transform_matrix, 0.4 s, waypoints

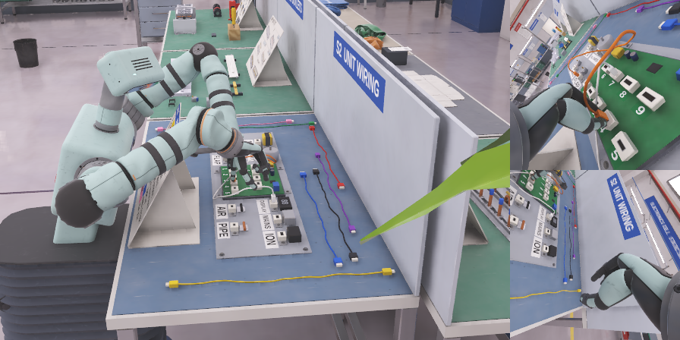R 484 -345 1074, 32 -13 -94, 68 72 14, 17, tips 13 19 104, 12 60 105, 6 36 62. L 447 165 849, 0 0 -100, -2 -100 0, 3, tips 12 -28 105, 13 -50 107, 6 -38 53. Base. Camera 373 -1558 1660, 8 91 -42, 100 -9 -2
right matrix: -0.657 0.680 0.325 0.484 0.682 0.720 -0.130 -0.345 -0.323 0.136 -0.937 1.074; gripper: 0.017; thumb: 0.013 0.019 0.104; index: 0.012 0.060 0.105; middle: 0.006 0.036 0.062
left matrix: 1.000 -0.017 0.002 0.447 -0.017 -1.000 0.000 0.165 0.002 0.000 -1.000 0.849; gripper: 0.003; thumb: 0.012 -0.028 0.105; index: 0.013 -0.050 0.107; middle: 0.006 -0.038 0.053
base: 0.000 0.000 0.000

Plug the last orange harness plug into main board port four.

right matrix: -0.657 0.681 0.324 0.485 0.681 0.720 -0.131 -0.346 -0.322 0.134 -0.937 1.073; index: 0.012 0.059 0.105; middle: 0.005 0.036 0.062
left matrix: 1.000 -0.008 0.001 0.449 -0.008 -1.000 0.000 0.164 0.001 0.000 -1.000 0.842; gripper: 0.000; thumb: 0.017 -0.065 0.084; index: 0.021 -0.011 0.083
